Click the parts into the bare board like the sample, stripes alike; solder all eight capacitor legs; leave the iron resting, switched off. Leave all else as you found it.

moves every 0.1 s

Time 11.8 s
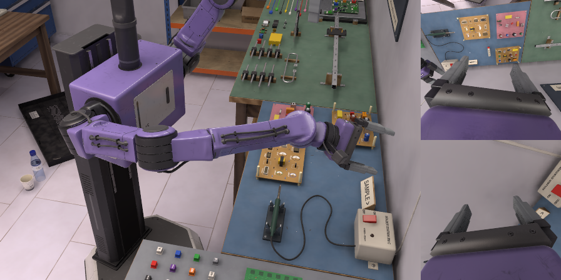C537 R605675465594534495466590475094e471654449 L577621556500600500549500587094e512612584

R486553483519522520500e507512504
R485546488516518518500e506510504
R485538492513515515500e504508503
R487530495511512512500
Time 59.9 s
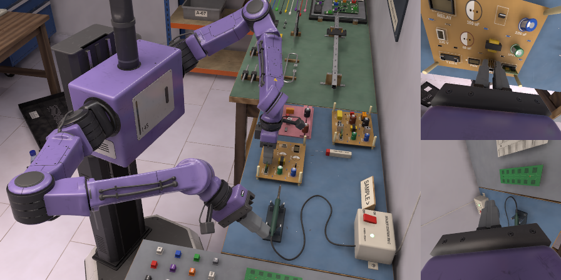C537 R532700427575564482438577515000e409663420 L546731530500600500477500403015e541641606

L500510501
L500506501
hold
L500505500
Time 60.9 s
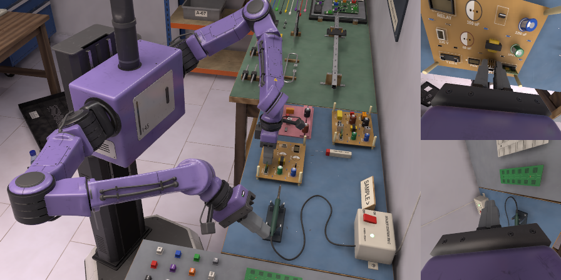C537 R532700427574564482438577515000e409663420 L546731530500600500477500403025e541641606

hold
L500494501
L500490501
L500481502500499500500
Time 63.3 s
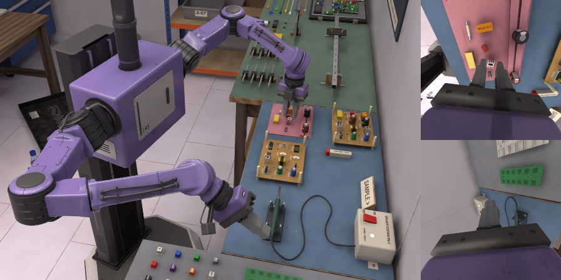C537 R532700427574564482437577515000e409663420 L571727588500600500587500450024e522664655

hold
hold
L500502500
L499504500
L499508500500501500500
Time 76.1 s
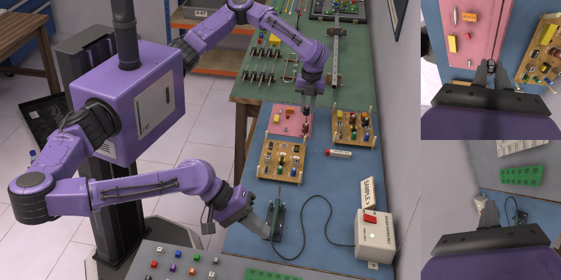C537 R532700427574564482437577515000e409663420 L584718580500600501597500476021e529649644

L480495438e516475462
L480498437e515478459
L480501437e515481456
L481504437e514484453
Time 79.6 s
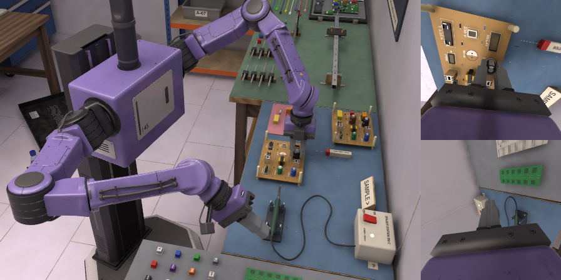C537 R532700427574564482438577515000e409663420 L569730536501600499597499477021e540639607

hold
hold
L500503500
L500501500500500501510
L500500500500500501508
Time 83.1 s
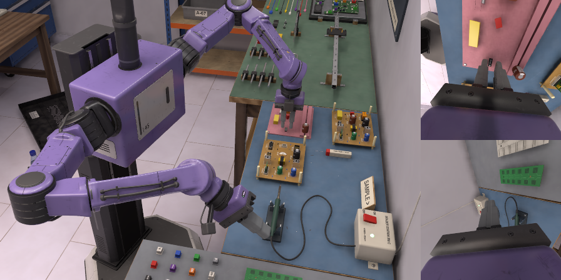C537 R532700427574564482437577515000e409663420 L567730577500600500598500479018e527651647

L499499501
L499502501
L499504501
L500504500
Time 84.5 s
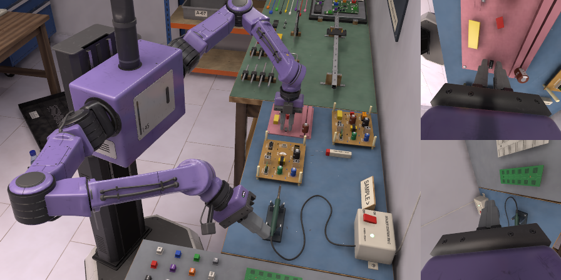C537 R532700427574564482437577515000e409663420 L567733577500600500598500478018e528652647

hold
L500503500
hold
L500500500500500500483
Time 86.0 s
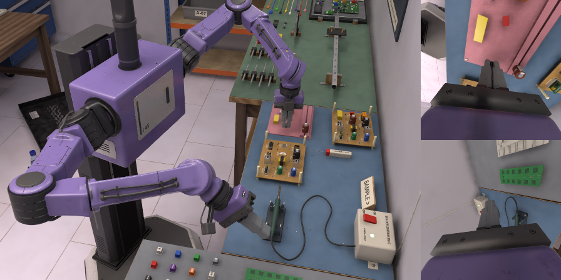C537 R532700427574564482437577515000e409663420 L566728575500600500600500494007e527650646

L492491485500465501500e503479484
L491495483500461500500e503479482
L491497482500459500500e503478481
L491497482500458500500e502477479
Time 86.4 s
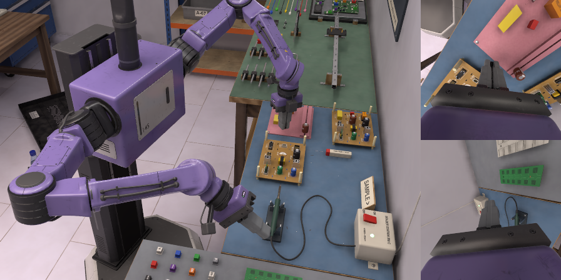C537 R532700427574564482437577515000e409663420 L563727570500600500592500539007e528642640

L491497482500457500500e501476478
L491497483500458500500
L491497483500458500500
L491497483499458500500
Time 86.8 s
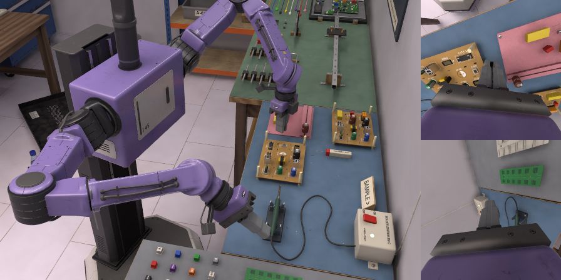C537 R532700427574564482437577515000e409663420 L560726563500600501561499579007e528633632

L491498482499458500500e496478474
L491498482499458500500e496480473
L491500482500458500500e496481471
L491500482500457500500e494480469
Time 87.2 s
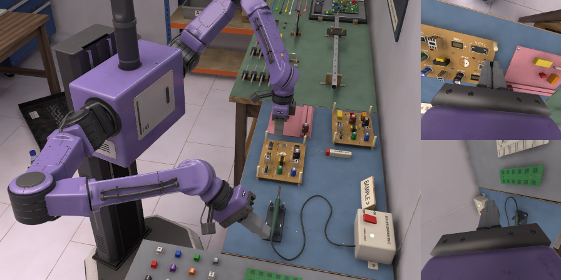C537 R532700427574564482437577515000e409663420 L557725557500600500514500599007e526625622

L491502482500457500500e493482468
L491502482500458500500e492483468
L491502483499458500500
L491502483499458500500
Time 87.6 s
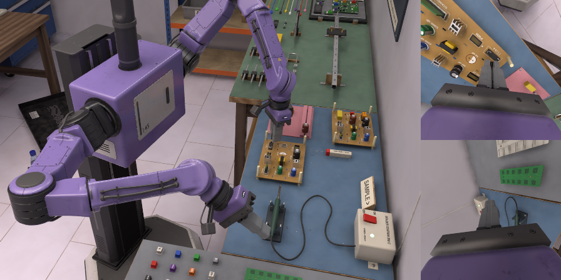C537 R532700427574564482437577515000e409663420 L554726551500600500464500593007e524619610

L491502483499458500500
L491503482500458500500e489488466
L491503482500458500500
L491503482500459500500
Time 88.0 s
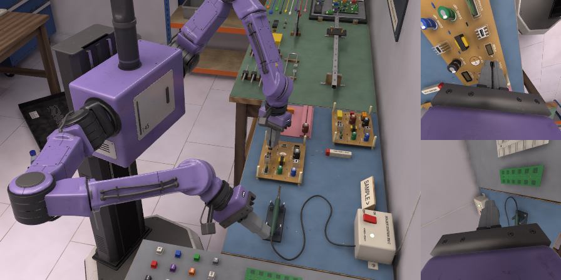C537 R532700427574564482437577515000e409663420 L550727545500600500423500563007e519614598

L492503484500461500500
L493502486500466500500
L494503489499474500500
L496503493499483500500e496500489
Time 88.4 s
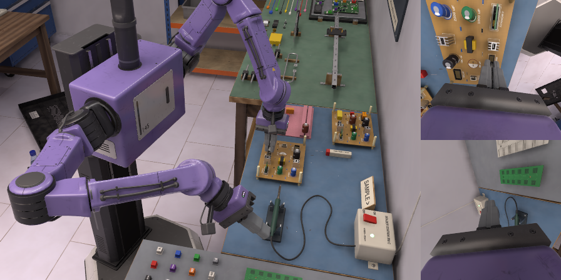C537 R532700427574564482437577515000e409663420 L548728540500600500404500529007e514612587

L498504496499491500500e500501495
L499504499e502502498
L500503500500499500500
L500503500
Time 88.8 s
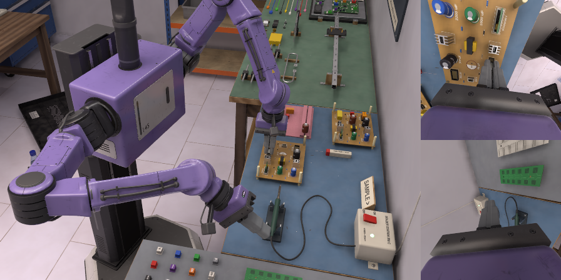C537 R532700427574564482437577515000e409663420 L548729539500600500403500524007e514613586

hold
hold
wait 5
L500501500
L500502500
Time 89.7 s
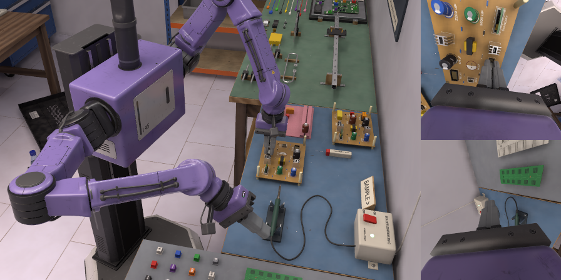C537 R532700427574564482437577515000e409663420 L548730539500600500403500524007e515613586

L500504500
L500505500
L500507500
L500508500
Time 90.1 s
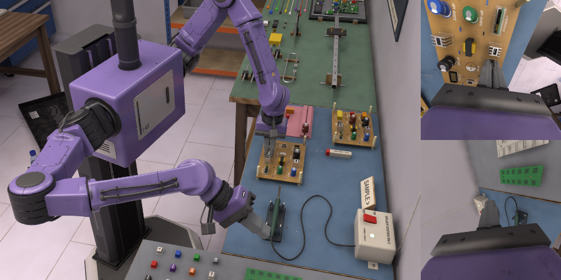C537 R532700427574564482437577515000e409663420 L548731539500600500403500524007e515613585

L499509501
L499512501
L500513501
L500514501
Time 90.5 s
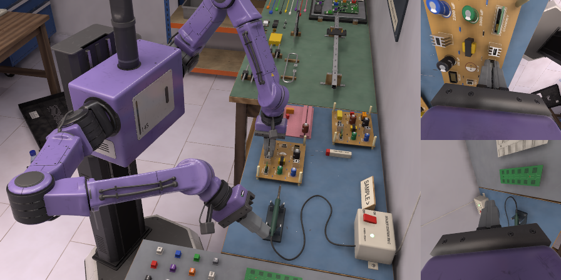C537 R532700427575564482438577515000e409663420 L548732539501600499403501524007e516614584

hold
hold
L500509501
L500505501
L499504501
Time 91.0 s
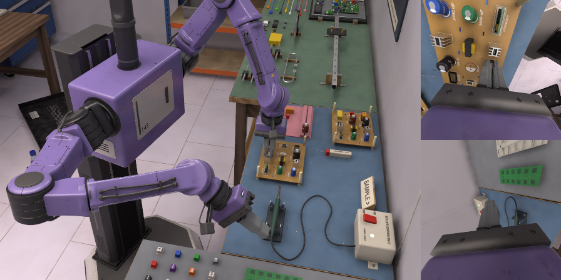C537 R532700427574564482438577515000e409663420 L548732539501600500403501524007e516614584

hold
hold
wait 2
L500502500
L500501500501500501510
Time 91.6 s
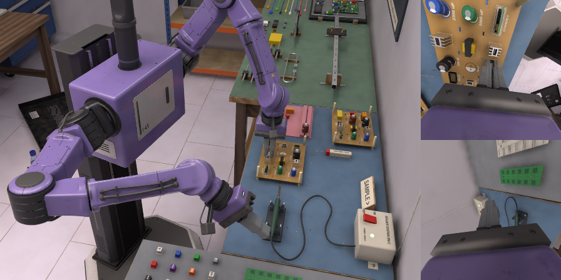C537 R532700427574564482438577515000e409663420 L548732539500600500403500524007e515614584

L500500500500500501507
hold
L500499500500500500500
L499499501
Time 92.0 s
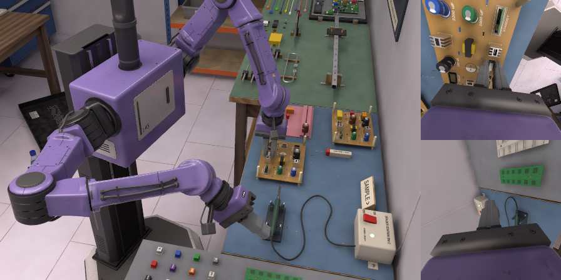C537 R532700427574564482437577515000e409663420 L548732539500600500403500524014e516614584

L500497500
L500495500
L500493500
L500493500
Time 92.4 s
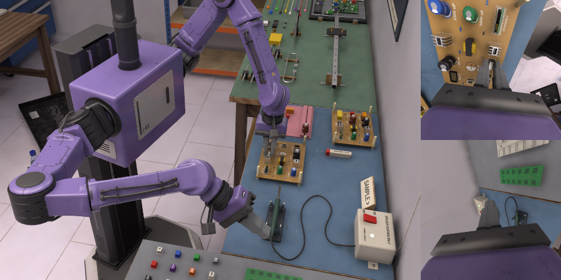C537 R532700427574564482437577515000e409663420 L548731539500600500403500524014e515613585

hold
hold
L500499500
L500500500500500500486
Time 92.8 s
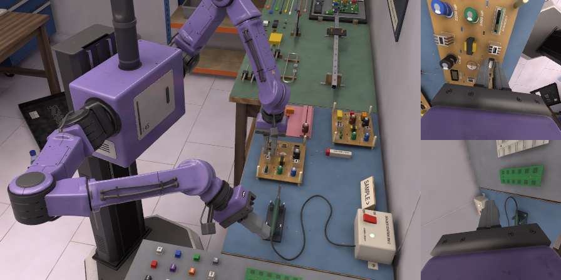C537 R532700427574564482437577515000e409663420 L548729539500600500403500524014e514613585

hold
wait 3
L500501500
L500502500
L500505500
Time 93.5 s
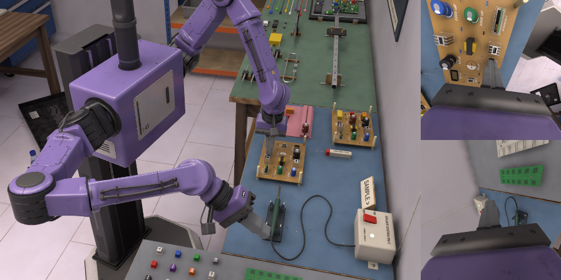C537 R532700427574564482437577515000e409663420 L548730539500600500403500524000e514613585

L500508500e505504499
L500510500
L500510500
L500512500
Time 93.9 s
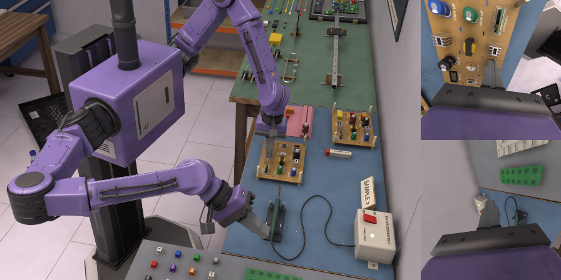C537 R532700427575564482438577515000e409663420 L548731539500600500403500524000e515614585

L500513500
hold
L500512500
L500509500
L500506500
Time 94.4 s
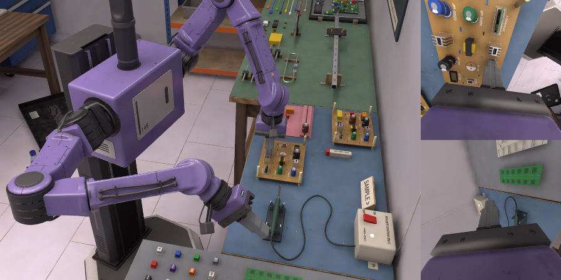C537 R532700427575564482438577515000e409663420 L548731539501600500403501524000e515614584

L500505500
hold
hold
L500503500
L500500500
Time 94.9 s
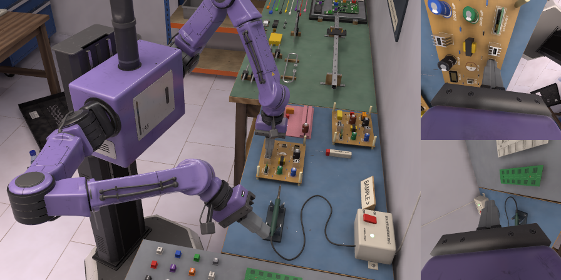C537 R532700427574564482438577515000e409663420 L548731539500600500403500524000e515614585

L500496500
L500491501
L503483503
L507477508
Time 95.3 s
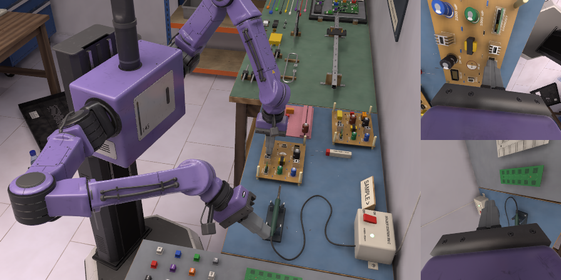C537 R532700427574564482437577515000e409663420 L548728540500600500403500524000e514612586

L517476516500499500500e498494524
L527478525
L537484535500498500500
L544490542500498500531
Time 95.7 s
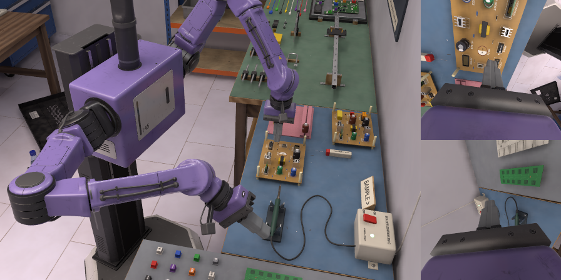C537 R532700427574564482438577515000e409663420 L556720547500600500403500523000e514611595

L548496546500498500500e515510529
L549501547500498500500e518513527
L547505545e520516524
L543508542501498499500e519516519
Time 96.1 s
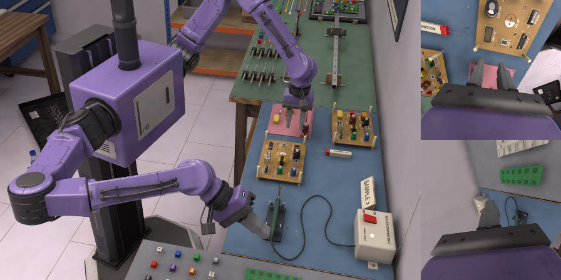C537 R532700427574564482437577515000e409663420 L572720563499600499402499521031e520615605

L534510533
L525510524
L514508513
L507505506
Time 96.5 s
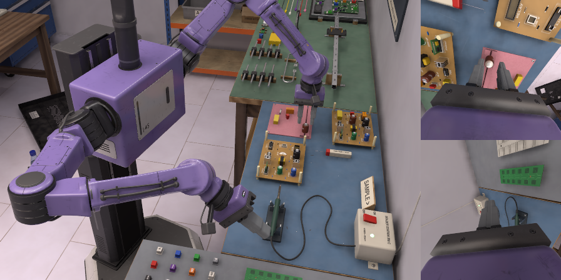C537 R533700427574564482437577515000e409663420 L583723572500600500402500519031e525619609

L502502501500500500500
L500501500
hold
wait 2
L500502500500501500500
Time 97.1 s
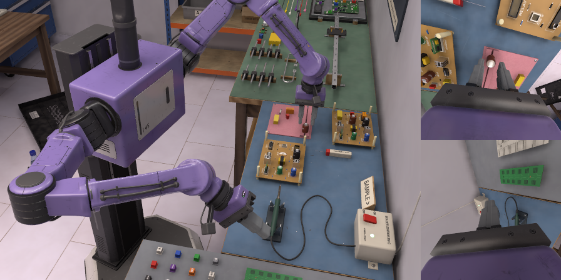C537 R532700427574564482437577515000e409663420 L583724573500600500402500520031e525620609

L500504500500502500500
L500508500500504500500
L500511500500505500500
L500512500
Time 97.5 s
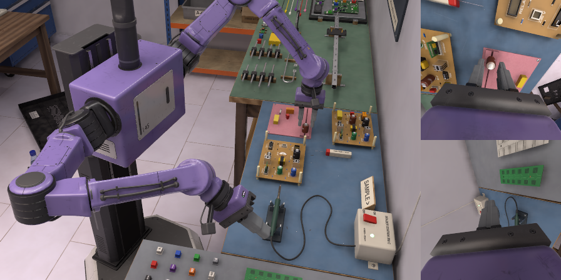C537 R532700427574564482437577515000e409663420 L583727573500600500403500524031e526621609

L500512500
L500509500500501500500
L500506500
L500503500
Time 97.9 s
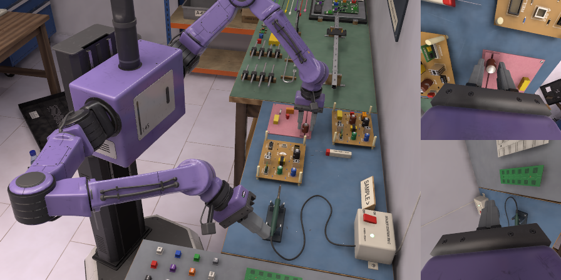C537 R532700427574564482437577515000e409663420 L583730573500600500403500525031e528622608

hold
hold
L500500500500500500469
hold
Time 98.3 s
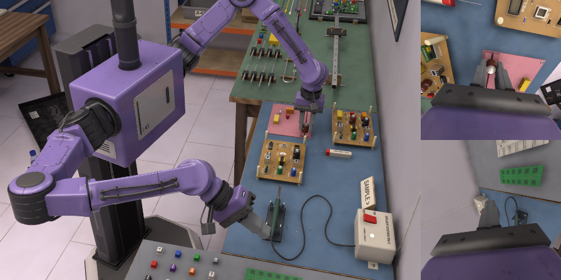C537 R532700427574564482437577515000e409663420 L583730573500600500403500525021e528622608

hold
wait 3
L499496499
L498492498
L493487491
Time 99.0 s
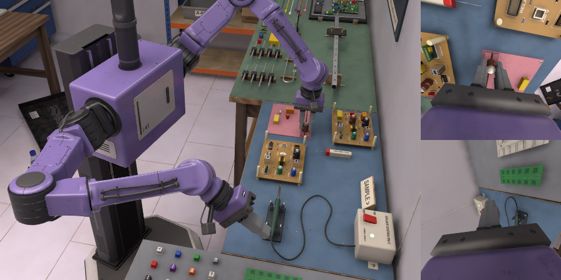C537 R533700427574564482437577515000e409663420 L583728572500600500403500525021e527622608

L486484482
L477484469e488487488
L470487459500499500500e487487482
L464492451e488488475
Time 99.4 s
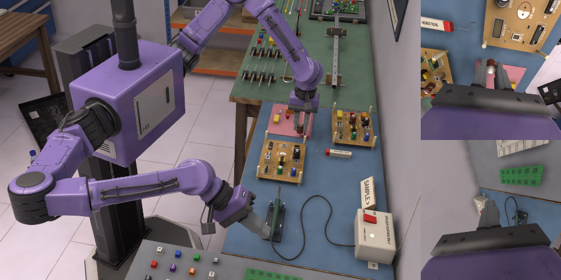C537 R532700427574564482437577515000e409663420 L575723561500600500403500525021e523618604

L462498448e488490469
L463503451e491494468
L467506456e493497471
L476506467
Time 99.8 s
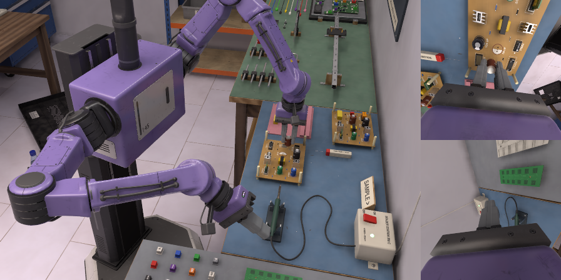C537 R532700427574564482437576515000e409663420 L562724545500600501403500524021e520615593

L483506478
L492505489
L496504496
L499503499
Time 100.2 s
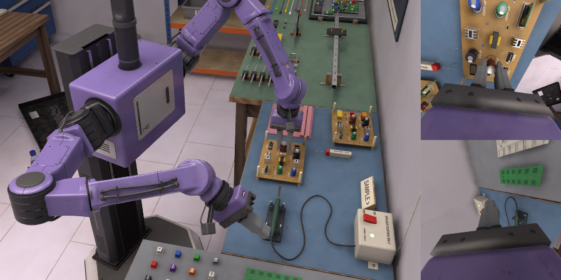C537 R532700427574564482437577515000e409663420 L559726541500600500403500524021e519615589

L500503500
hold
L501502500
hold
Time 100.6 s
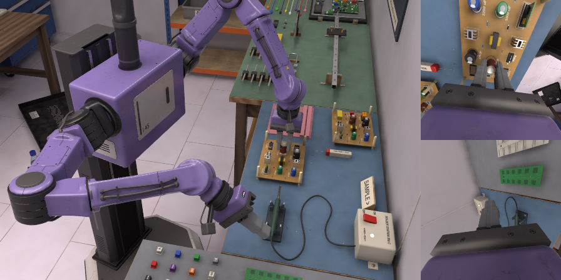C537 R532700427574564482437577515000e409663420 L559727541500600500403500524021e519615588

hold
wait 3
L500500500500499500500
L500501500
L500503500
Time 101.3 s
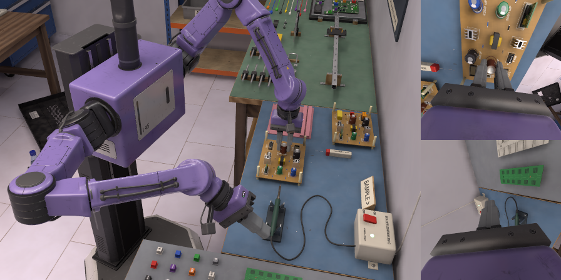C537 R532700427574564482437577515000e409663420 L559727540500600500403500524021e519615588

L500506501
L500508501
L500509501
L500511500
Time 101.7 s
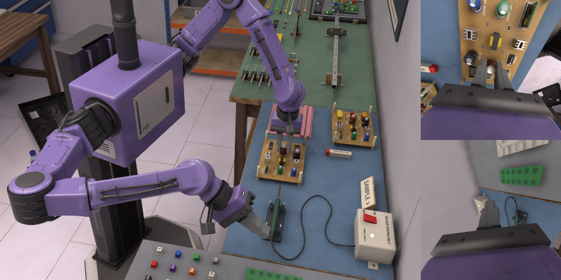C537 R532700427574564482438577515000e409663420 L559729541500600500403500524021e520616587

L500514500
L500514501
L500512501
L500513501
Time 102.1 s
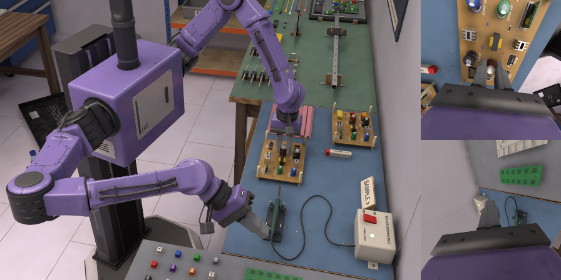C537 R532700427575564482438577515000e409663420 L559730540501600500403501524021e521617587

L500512501
L500509501
L500505501
hold
hold
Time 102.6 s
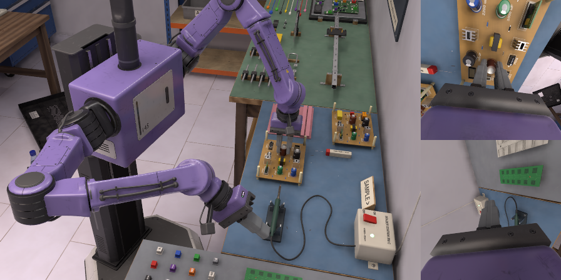C537 R532700427574564482438577515000e409663420 L559730540500600500403500524021e520617587

hold
L500502501
L500501501501500501510
L500500501501500501508
